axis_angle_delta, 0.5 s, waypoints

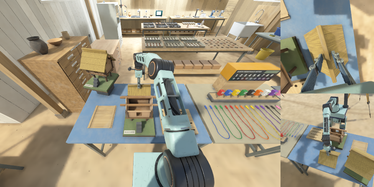R 688 148 113, 0 0 -100, 100 1 0, 37. Base. Head 0 47. Camera 0 135 721, 69 0 -73, 0 -100 0

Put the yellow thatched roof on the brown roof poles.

position: 0.0 0.1 -0.1; gripper: 0.0
base: 0.0 0.0 0.0
